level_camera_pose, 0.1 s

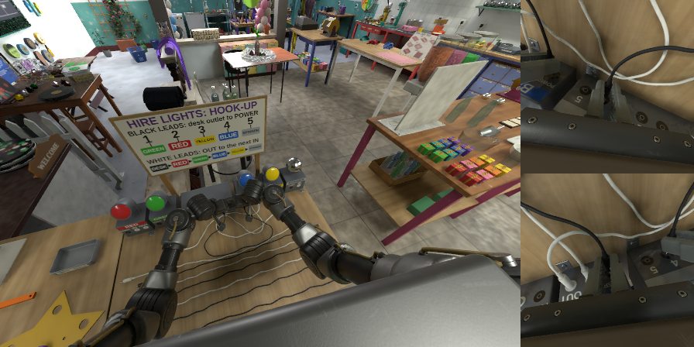R -78 720 433, -25 93 28, -94 -16 -31, 10. L -173 720 401, 17 89 42, -90 31 -30, 10. Base. Camera 768, 0 75 66, 100 0 0
R481680358475593528406484469010 L457680350517589542410531470010 B500500500

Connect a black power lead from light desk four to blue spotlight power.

R480680359475593528406484469000 L456680351517589542410531470000
